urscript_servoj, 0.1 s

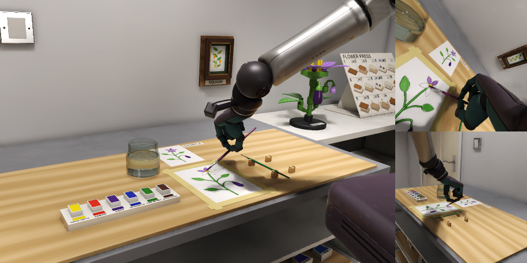R joints 15 54 61 112 70 -56 -98, 523 202 55, 11 -26 -96, 94 33 1, 0, tips 17 37 106, 19 53 109, 7 44 65, -10 42 58, -21 40 53. Torso joints 697. Base. Camera -306 469 359, 94 -20 -28, -19 -98 4
servoj([0.2705, 0.9407, 1.0708, 1.9474, 1.2177, -0.9826, -1.7167])
rq_move(255)
set_thumb([0.017, 0.037, 0.106])
set_index([0.019, 0.053, 0.109])
set_middle([0.007, 0.044, 0.065])
set_ring([-0.010, 0.042, 0.058])
set_little([-0.021, 0.040, 0.053])
set_torso([0.697])
set_base([0.000, 0.000, 0.0000])

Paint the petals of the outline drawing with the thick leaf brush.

servoj([0.2716, 0.9432, 1.0680, 1.9497, 1.2081, -0.9808, -1.7100])
rq_move(254)
set_thumb([0.018, 0.040, 0.105])
set_index([0.020, 0.049, 0.106])
set_middle([0.006, 0.044, 0.065])
set_ring([-0.011, 0.043, 0.057])
set_little([-0.020, 0.040, 0.054])
set_base([0.000, 0.000, 0.0001])
